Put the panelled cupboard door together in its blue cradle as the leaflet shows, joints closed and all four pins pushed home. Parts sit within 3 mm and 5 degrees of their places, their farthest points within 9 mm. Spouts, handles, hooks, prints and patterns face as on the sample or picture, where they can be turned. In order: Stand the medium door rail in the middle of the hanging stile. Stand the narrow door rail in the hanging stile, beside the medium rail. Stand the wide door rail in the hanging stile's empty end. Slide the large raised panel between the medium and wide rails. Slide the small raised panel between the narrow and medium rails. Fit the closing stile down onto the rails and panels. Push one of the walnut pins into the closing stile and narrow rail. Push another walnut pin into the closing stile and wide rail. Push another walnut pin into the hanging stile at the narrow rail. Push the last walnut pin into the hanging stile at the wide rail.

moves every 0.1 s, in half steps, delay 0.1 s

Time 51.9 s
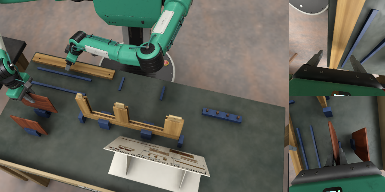C561 R376769391524597493475499403015e329703481 L402798461460591511475500403092e505723417

R553434518
R566440524
R580446530
R588450531e520466485
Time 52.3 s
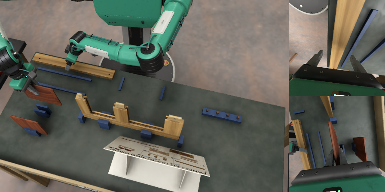C561 R386755394524597493475499403015e331697481 L402798461460591511475501403092e505724417

R594450532e526460482
R596450532e529462477
R597452528e534462472
R599454523e540460468 L502498502
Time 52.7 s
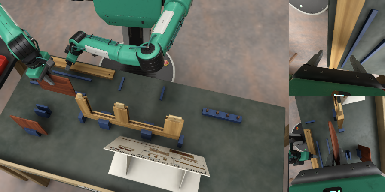C561 R405745400524597493475499403015e336689478 L402798461460591511475501403092e505724417

R600454519e547458464
R602454517500500500500e553456462
R601454511e558458459
R602456505e564460456
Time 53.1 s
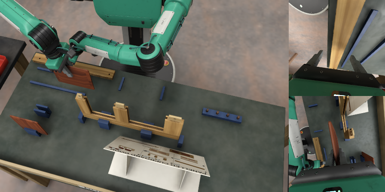C561 R426736404524597493475499403015e345680471 L402798461460591511475501403092e505724417

R600458495e570462455
R601458488e576464454
R600460481e582470453
R599462471e586476452
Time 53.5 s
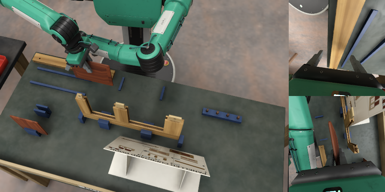C561 R445729403524597493475499403015e360671462 L402798461460591511475501403092e505723417

R597466461e590484452
R592470452e592492452
R589472444e594500451
R585474436e596506453
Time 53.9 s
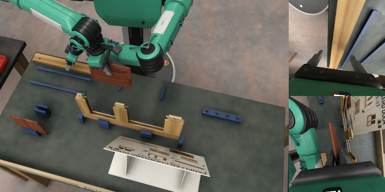C561 R467721395524597493475499403015e379666452 L402798461460591511475501403092e505724417

R583476433e600512454
R581480433e601518456
R577484434e601524460
R573490436e602530466
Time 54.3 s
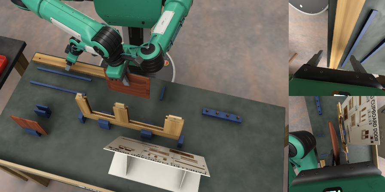C561 R485716380524597493475499403015e400668443 L402798461460591511475501403092e504724417

R563496446
R550504456
R532508471
R516508485
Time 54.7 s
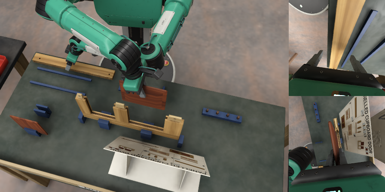C561 R498716368524597493475499403015e419674437 L402798461460591511475501403092e504723417

R505502495
hold
hold
hold
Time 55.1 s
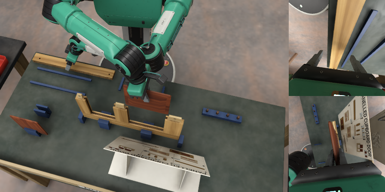C561 R500717366524597493475499403015e423676436 L402798461460591511475500403092e504723417

hold
hold
R499496504
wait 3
R500504502
R500512502
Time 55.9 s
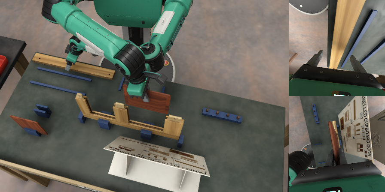C561 R500717366524597493475499403015e423676436 L402798461460591511475500403092e504723417

R498522502500498498500
R498530502
R498534502
R500532502
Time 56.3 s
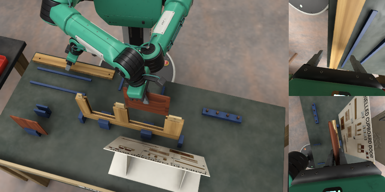C561 R500722366525597493476499403015e421677435 L402798461460591511475500403092e504723417

R502524502
R501516504
R501508504
R500502502
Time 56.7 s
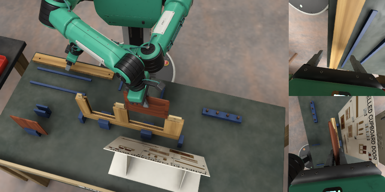C561 R500728366524597493476499403015e419680434 L402798461460591511475501403092e504723417

R500500502
hold
hold
hold
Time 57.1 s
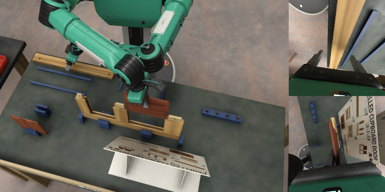C561 R500729366525597493476499403015e419680434 L402798461460591511475500403092e504723417

R501506504
R501518504
R500536502
R500552502
R500564502500502500500e496524488
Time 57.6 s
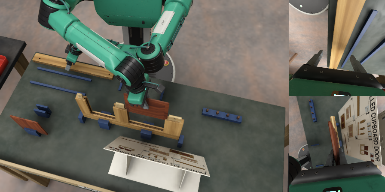C561 R500733366525597493476499403015e418681433 L402798461460591511475500403092e504723417

R501568504e496524488
R501570504e498530486
R501568504
R501562504
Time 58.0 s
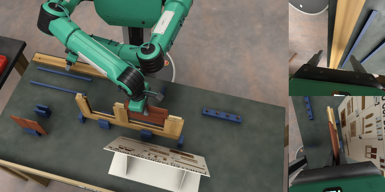C561 R500748366524597493475499403015e416686430 L402798461460591511475500403092e504724417

R501554504
R501542504
R501530504
R500516502
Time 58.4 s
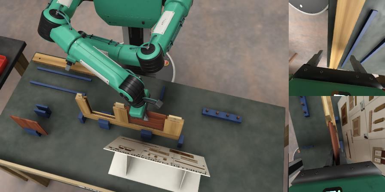C561 R500761366524597492475499403015e416691428 L402798461460591511475500403092e504724417

R502508502
R502502502
hold
hold
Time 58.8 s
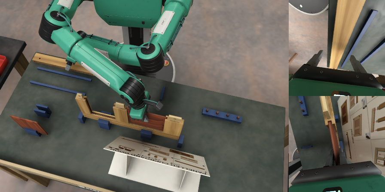C561 R500763366524597492475499403015e416693428 L402798461460591511475500403092e504724417

R500502502500502498530
hold
hold
R503498504500500500500
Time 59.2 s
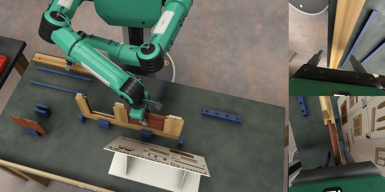C561 R500764366524597492474499403045e416693428 L402798461460591511475501403092e504724417

R503498504
hold
hold
R500488502
R500474502
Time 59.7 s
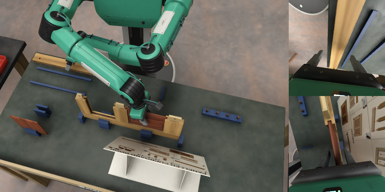C561 R500764366524597492474499403045e416693428 L402798461460591511475500403092e504724417

R500452502
R496434503
R484422500
R470422503e482468515
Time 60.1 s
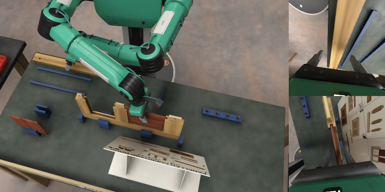C561 R500755366524597492474499403045e416689429 L402798461460591511475500403092e504724417

R448432502e464468516
R428442503e446474516
R411452502e434482516
R405458500e428486519
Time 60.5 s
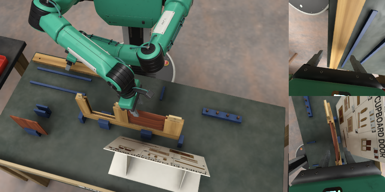C561 R489741366524597492474499403045e407682433 L402797461460591511475500403092e504724417

R399464501e426488521
R397470504
R395474504
R395480502
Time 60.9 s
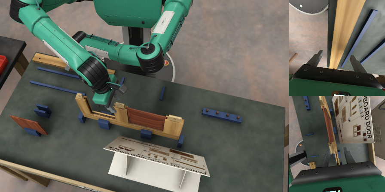C561 R468733366525597492474499403045e391678438 L402798461460591511475500403092e504724417

R395486502
R395492502e437508526
R395498502500498502500e439510528
R393504502e441514525
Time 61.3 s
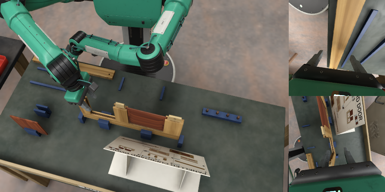C561 R445730366525597493474499403045e375679445 L402798461460591511475500403092e504724417

R395514502e441522525
R397522504e445524525
R399530503
R401534501
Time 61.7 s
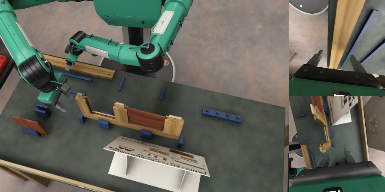C561 R422733367524597493475499403045e362683451 L402798461460591511475501403092e505724417

R403540501
R405546502
R407552502e462532518
R409552502e468530517
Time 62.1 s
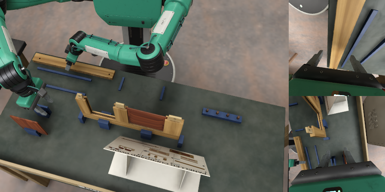C561 R401742367524597493475499403045e351690456 L402798461460591511475500403092e505724417

R415552503
R419554502
R425556501
R436556502
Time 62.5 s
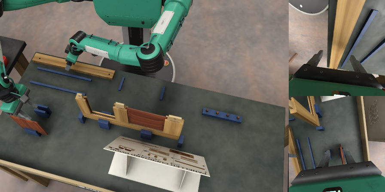C561 R382754367524597494475500403045e344697461 L402798461460591511475500403092e505724417

R450558502
R464558502
R480560503e497524492
R490560502
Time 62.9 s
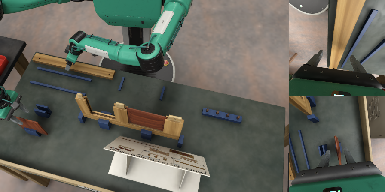C561 R370767367524597494475500403045e340704462 L402798461460591511475500403092e505724417

R498556502
R500550502
R502534502
R502520502
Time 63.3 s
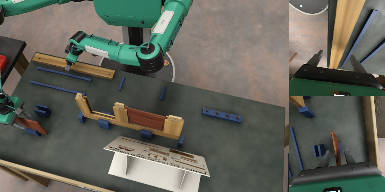C561 R369780367524597494475500403045e340708461 L402798461460591511475501403092e505723417

R502506502
R502500502
hold
hold
hold
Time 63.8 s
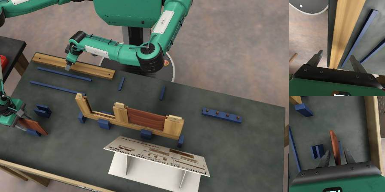C561 R369783367524597494475500403045e340710461 L402798461460591511475500403092e505723417

hold
R504496501
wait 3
R502498502500500500460
R502498502500500500460
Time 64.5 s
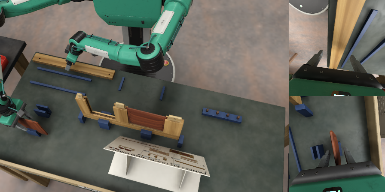C561 R369783367524597494475500403045e340710461 L402798461460591511475500403092e505723417

R502498502500500500460
R502496502500500500478
hold
hold
hold
